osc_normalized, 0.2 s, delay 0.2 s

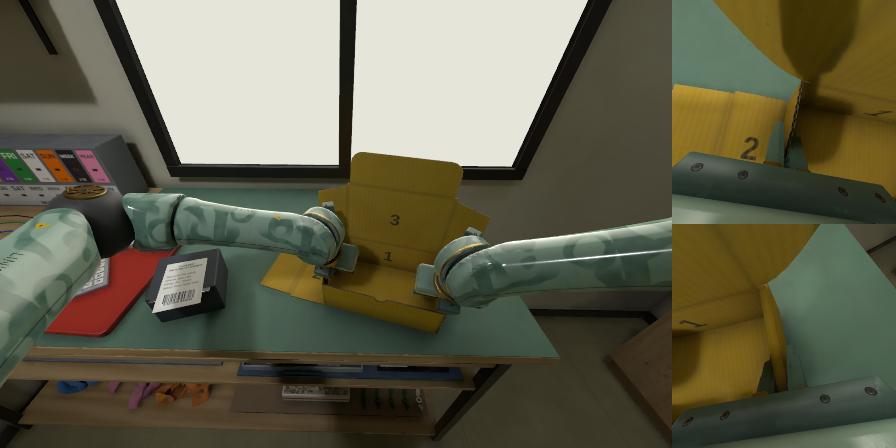R 576 -104 27, 50 -3 -87, -5 -100 0, 9. L 610 116 19, 52 -4 -85, -8 -100 0, 3. Base. Head 14 38. Camera 214 20 458, 77 19 -61, 24 -97 0

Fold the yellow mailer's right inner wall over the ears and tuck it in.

[0.000, 0.000, -0.017, -0.001, -0.004, 0.000, 0.91, 0.000, 0.000, 0.000, 0.000, 0.000, 0.000, 0.92, 0.000, 0.000, 0.000, 0.000, 0.000]
